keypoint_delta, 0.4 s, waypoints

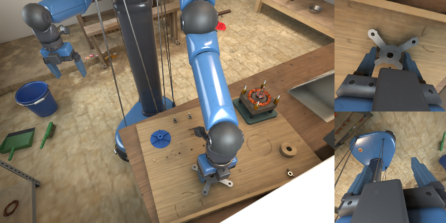R -415 478 586, 0 100 0, -100 0 -3, 94. L 104 598 212, 0 100 0, -96 0 -29, 62. Base. Camera 635, -5 79 62, 100 6 0

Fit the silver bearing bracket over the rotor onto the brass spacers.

R500500500500500500500500500 L500508501516500503484500493 B500500500
